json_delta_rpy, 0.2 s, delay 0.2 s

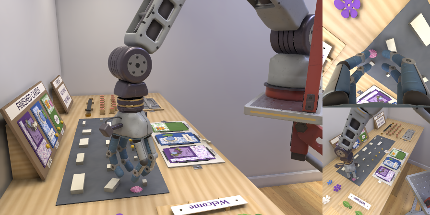R 511 538 44, -1 1 -100, 100 -4 -1, 26, tips 18 -21 147, 18 21 147, -18 21 146, -18 -21 146. Base. Camera 142 1018 351, 50 -83 -24, -86 -52 0

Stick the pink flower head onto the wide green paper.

{"arm": {"position": {"x": -0.8, "y": 1.1, "z": -1.1}, "rotation": {"roll": 0.4, "pitch": 0.2, "yaw": -0.6}, "grip": 0.21}}
